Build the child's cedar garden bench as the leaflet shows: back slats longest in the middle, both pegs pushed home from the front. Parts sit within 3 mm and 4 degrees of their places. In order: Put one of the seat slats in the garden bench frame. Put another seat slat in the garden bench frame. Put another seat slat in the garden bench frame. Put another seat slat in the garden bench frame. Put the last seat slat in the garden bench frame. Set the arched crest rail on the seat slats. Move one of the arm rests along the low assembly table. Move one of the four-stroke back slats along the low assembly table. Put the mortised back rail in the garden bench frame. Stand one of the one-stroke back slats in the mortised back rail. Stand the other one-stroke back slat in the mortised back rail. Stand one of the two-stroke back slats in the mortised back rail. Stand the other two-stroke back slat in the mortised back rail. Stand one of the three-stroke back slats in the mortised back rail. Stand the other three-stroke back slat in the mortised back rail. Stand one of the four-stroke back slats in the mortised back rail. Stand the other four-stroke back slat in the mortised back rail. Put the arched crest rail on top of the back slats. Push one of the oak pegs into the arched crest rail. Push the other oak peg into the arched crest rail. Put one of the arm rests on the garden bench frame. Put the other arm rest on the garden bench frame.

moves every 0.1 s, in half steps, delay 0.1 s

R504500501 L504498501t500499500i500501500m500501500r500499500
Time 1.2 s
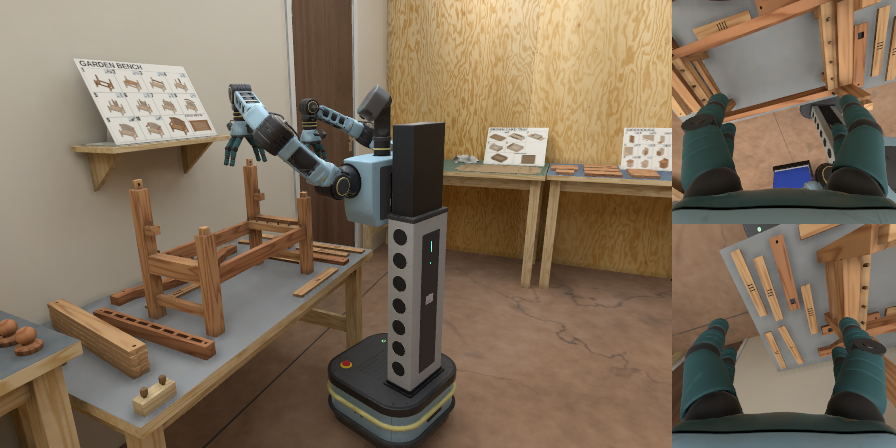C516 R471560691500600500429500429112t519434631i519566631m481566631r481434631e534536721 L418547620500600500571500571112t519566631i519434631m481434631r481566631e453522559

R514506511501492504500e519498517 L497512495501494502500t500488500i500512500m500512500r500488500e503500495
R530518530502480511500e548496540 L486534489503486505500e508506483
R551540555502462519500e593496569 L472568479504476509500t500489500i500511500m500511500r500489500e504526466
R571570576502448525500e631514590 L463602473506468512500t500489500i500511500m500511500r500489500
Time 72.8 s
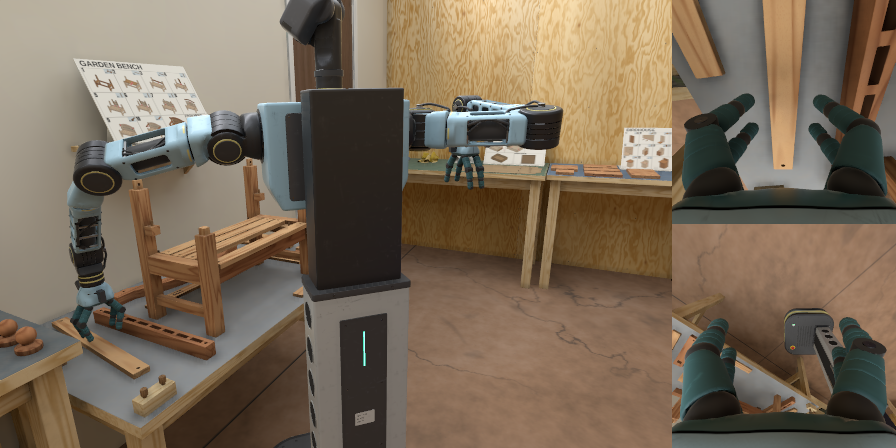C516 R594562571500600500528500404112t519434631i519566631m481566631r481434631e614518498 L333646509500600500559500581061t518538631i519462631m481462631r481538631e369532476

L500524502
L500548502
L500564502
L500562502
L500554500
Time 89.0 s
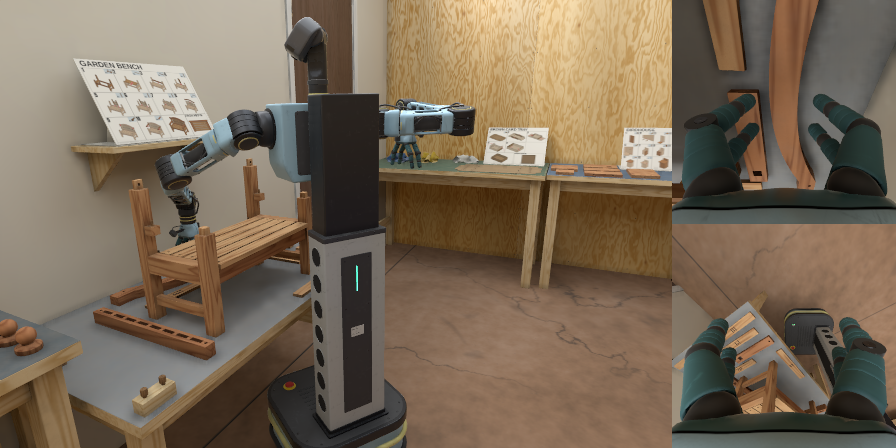C516 R568562681500600500547500412112t519434631i519566631m481566631r481434631e602518614 L353642642500600500412500547059t519538631i519463631m481463631r481537631e370550577

hold
hold
L502498500
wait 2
L500524498
L499548498
L499564498
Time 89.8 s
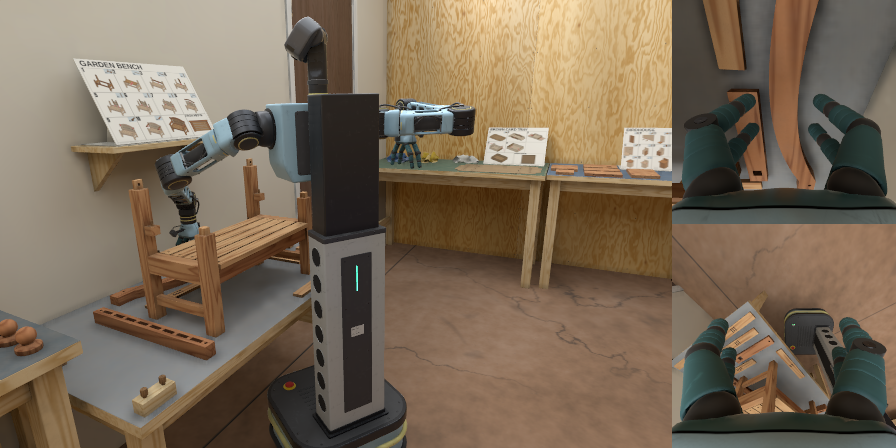C516 R568562681500600500547500412112t519434631i519566631m481566631r481434631e602518614 L353642643500600500412500547059t519538631i519463631m481463631r481537631e370550578

L499562498
L500554498
L501544496
L501530496
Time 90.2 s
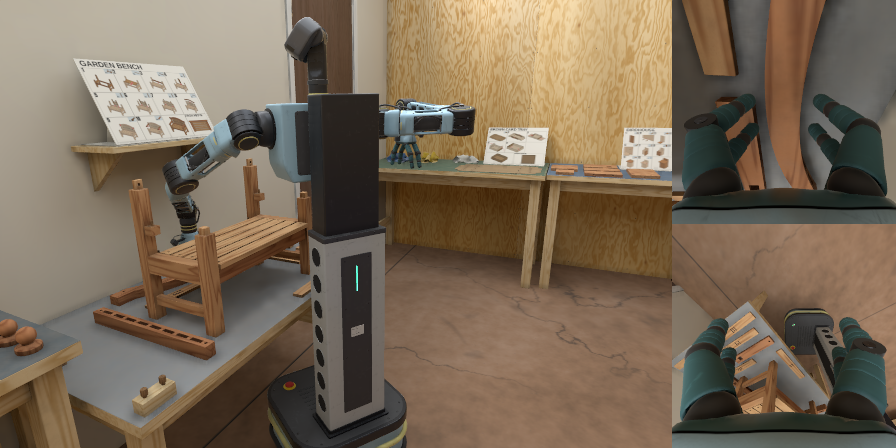C516 R568562681500600500547500412112t519434631i519566631m481566631r481434631e602518614 L353652643500600500412501547059t519538631i519463631m481463631r481537631e374555582

hold
hold
hold
hold
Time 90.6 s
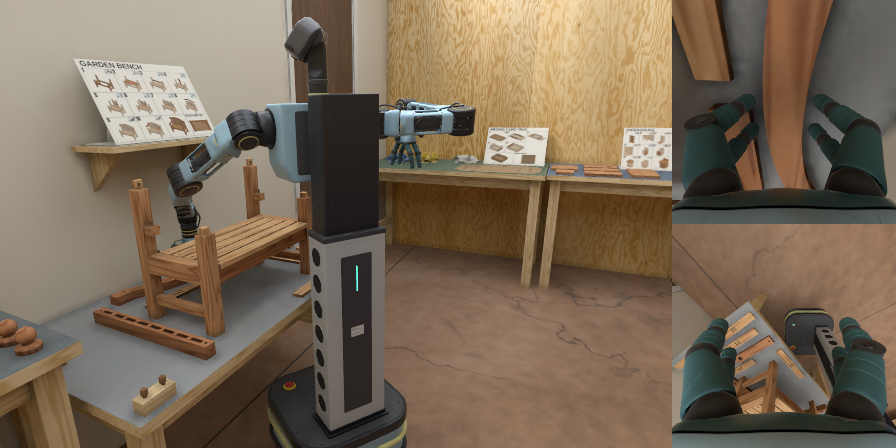C516 R568562681500600500547500412112t519434631i519566631m481566631r481434631e602518614 L353656642500600500412500547059t519538631i519463631m481463631r481537631e376557584

Lt500494500i500506500m500506500r500494500
Lt500488500i500512500m500512500r500488500
Lt500488500i500512500m500512500r500488500
Lt500488500i500512500m500512500r500488500
Lt500495498i500508498m500509498r500492498
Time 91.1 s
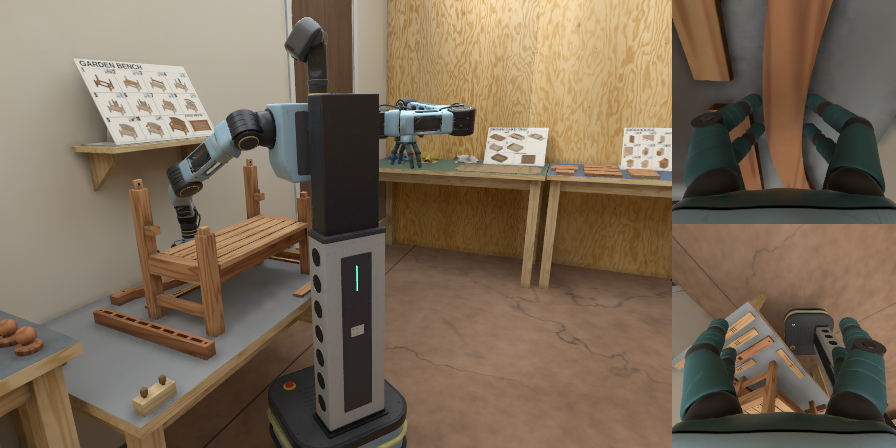C516 R568562681500600500547500412112t519434631i519566631m481566631r481434631e602518614 L353656642500600500412500547042t519529631i519471631m481471631r481529631e376557584

Lt500482493i500528489m500528489r500472489
Lt500470486i500544475m500544475r500457476
Lt500468485i500547472m500547472r500454472
L500494500i500546473r500454473
L500474500
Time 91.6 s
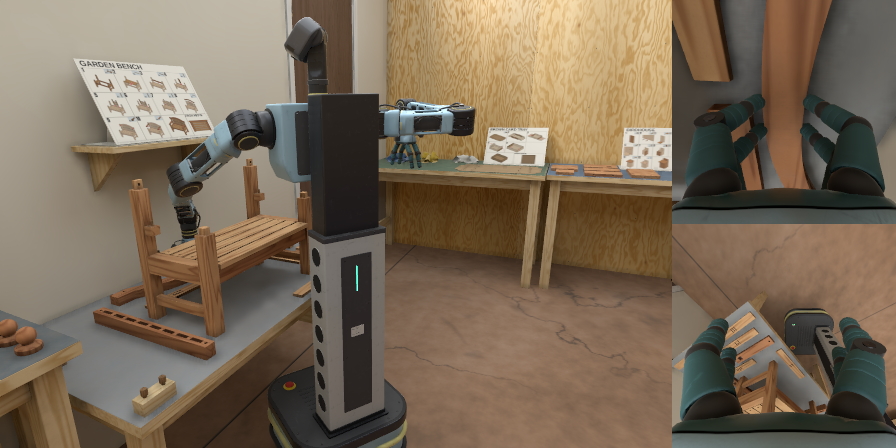C516 R568562681500600500547500412112t519434631i519566631m481566631r481434631e602518614 L353656642500600500412500547037t519526630i519473631m481473631r481526631e376557584

L500450500
L500422502500500502500
L499402504495500505500
L493378513487502513500
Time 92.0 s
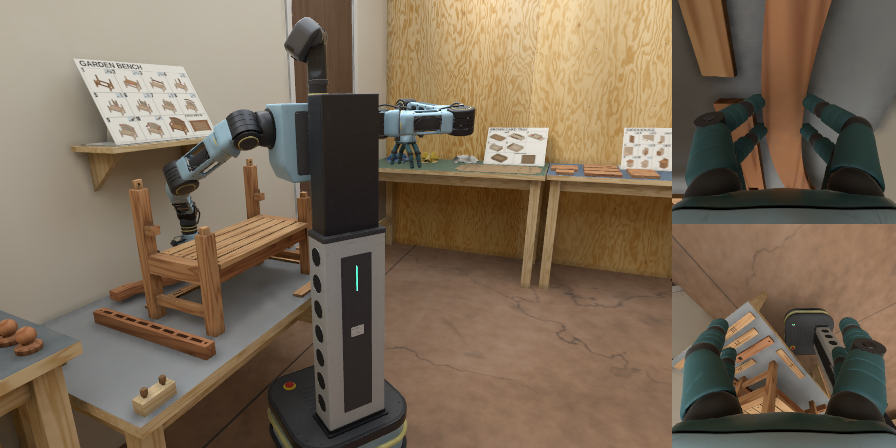C516 R568562681500600500547500412112t519434631i519566631m481566631r481434631e602518614 L353650643500600500412500547037t519526630i519473631m481473631r481526631e373554581

L488360516481502520500
L486352497480508526500
L490354465484512525500
L494368421494520519500
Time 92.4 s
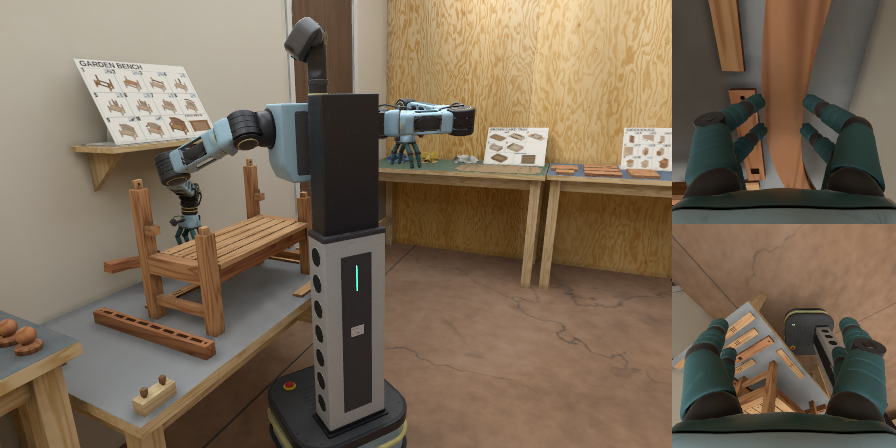C516 R568562681500600500547500412112t519434631i519566631m481566631r481434631e602518614 L352631644491599493413496549037t519526630i519473631m481473631r481526631e368546579

L500386383503524513500
L504404357511528505500
L509416344516530500500
L517420340520532494500
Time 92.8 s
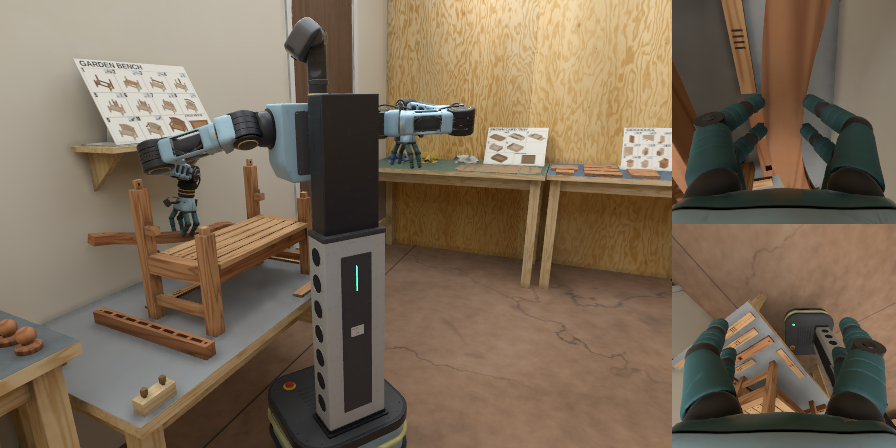C516 R568562681500600500547500412112t519434631i519566631m481566631r481434631e602518614 L351613630481598494420488558037t519526630i519473631m481473631r481526631e363535561

L526418344521534490500
L542408364520536486500e579384336
L560398393519538482500e589402365
L580392447514538476500
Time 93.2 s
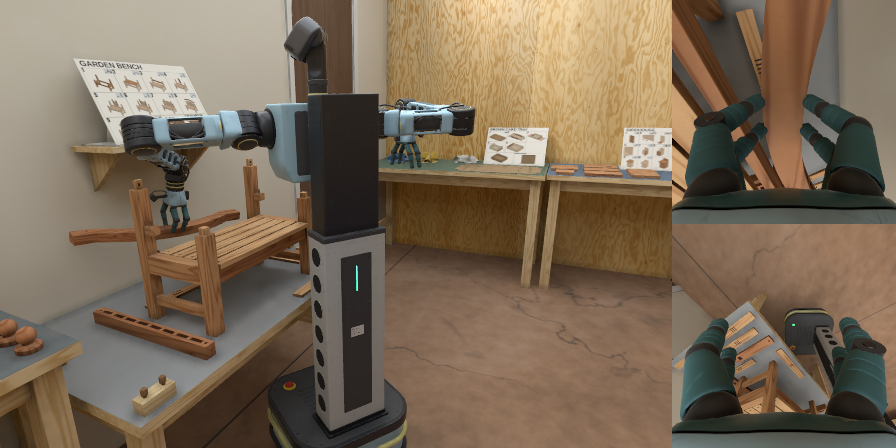C516 R568562681500600500547500412112t519434631i519566631m481566631r481434631e602518614 L353600607485598508431483570037t519526630i519473631m481473631r481526631e370517533

L594392501508536473500
L603400551502530472500
L608408583498524473500
L613416598498518475500
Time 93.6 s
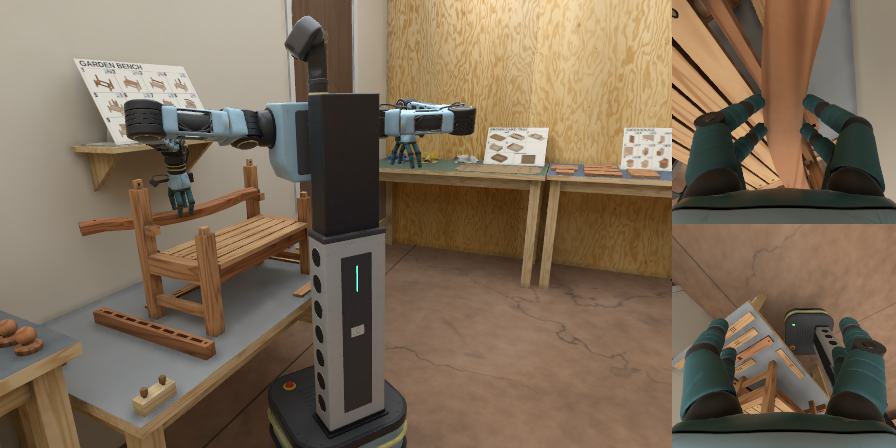C516 R568562681500600500547500412112t519434631i519566631m481566631r481434631e602518614 L367584603499599515443487581037t519526630i519473631m481473631r481526631e378510522

L618424601497510479500
L619432597496502483500
L617440589497496487500
L606450576498492489500
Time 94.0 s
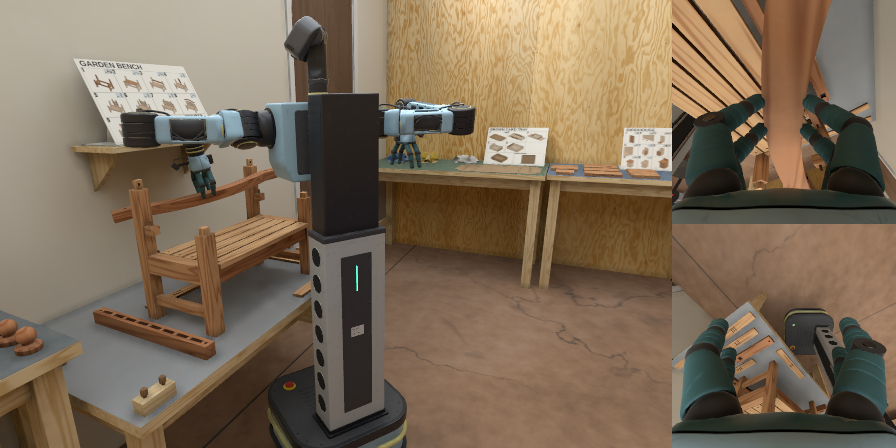C516 R568562681500600500547500412112t519434631i519566631m481566631r481434631e602518614 L382573616510599513448494585037t519526630i519473631m481473631r481526631e368517535

L588462562499490494500
L561476539
L534486520t500470487i500546472
hold
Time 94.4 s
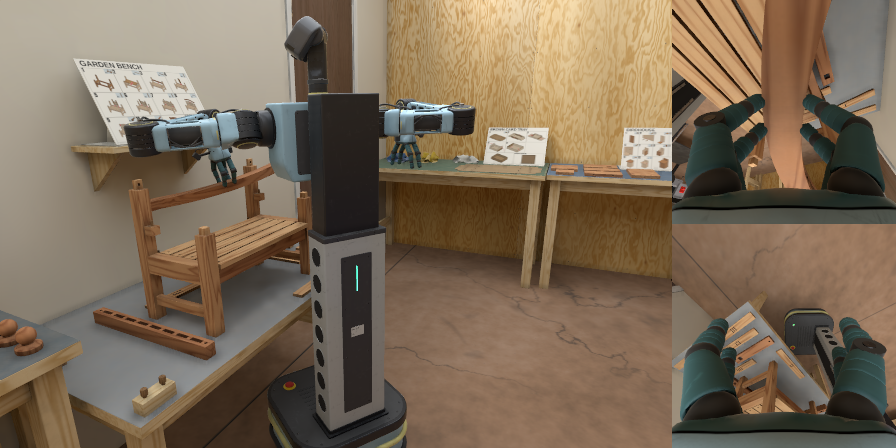C516 R568562681500600500547500412112t519434631i519566631m481566631r481434631e602518614 L399566629515598512444498583037t519526630i519473631m481473631r481526631e363523552

L504496499500500498500
hold
hold
L500498498 B499499500
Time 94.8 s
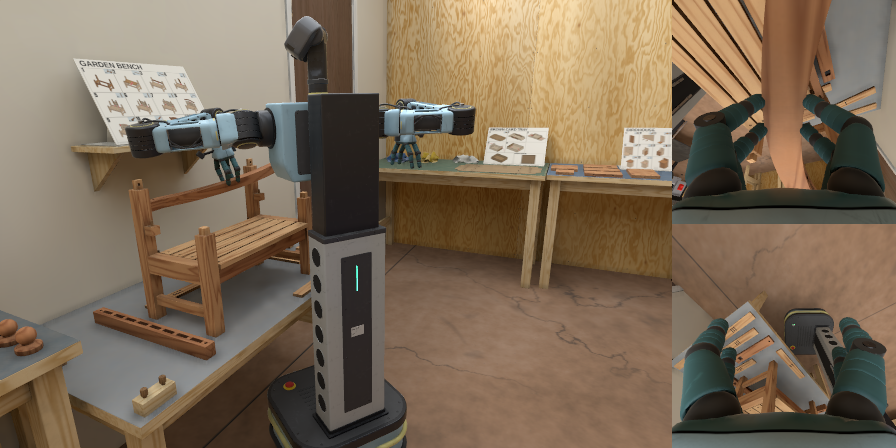C516 R568562681500600500547500412112t519434631i519566631m481566631r481434631e602518614 L400565630515598512443499582037t519526630i519473631m481473631r481526631e363523554

L500498498502500500500 B494495502
B483487506
B471477510
B461468514
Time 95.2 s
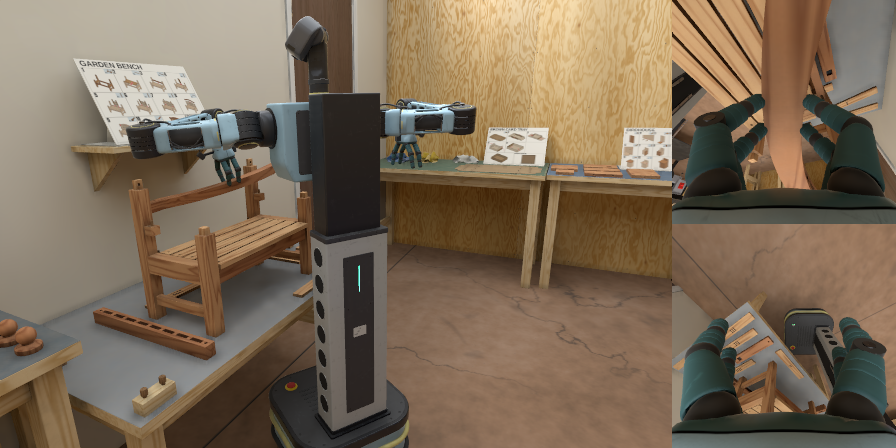C516 R568562681500600500548500412112t519434631i519566631m481566631r481434631e605518613 L401566629516598512443499582037t519526630i519473631m481473631r481526631e366523551

B455463516
B453461517
B455462516
B460466514
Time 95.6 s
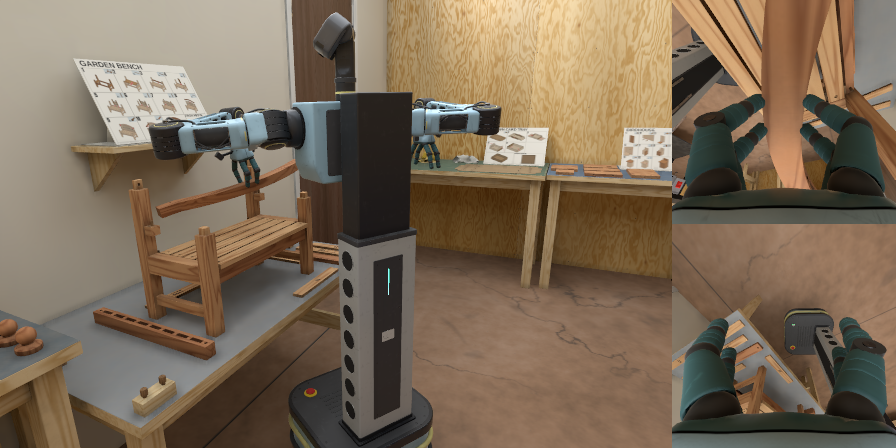C516 R587562674500600500552500414112t519434631i519566631m481566631r481434631e624518609 L423565615515598513439498579037t519526630i519473631m481473631r481526631e388523537

B468474511
B479483507
hold
hold
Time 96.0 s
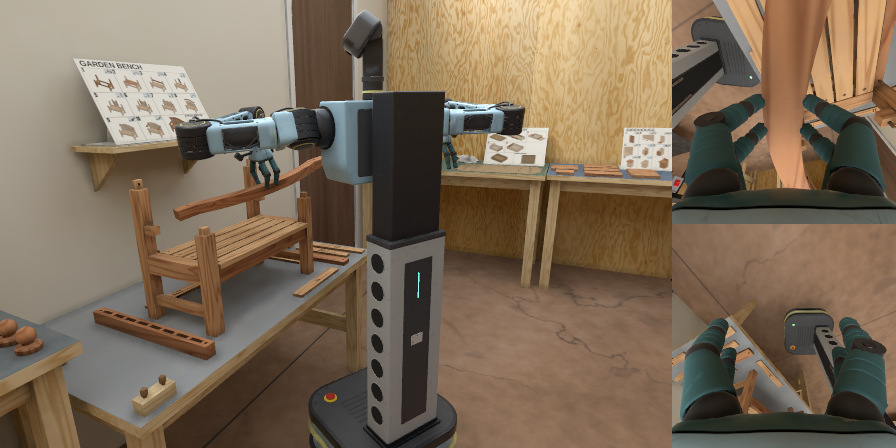C516 R601562671500600500554500416112t519434631i519566631m481566631r481434631e640518607 L438565606514598514437498577037t519526630i519473631m481473631r481526631e406523527

hold
hold
hold
hold
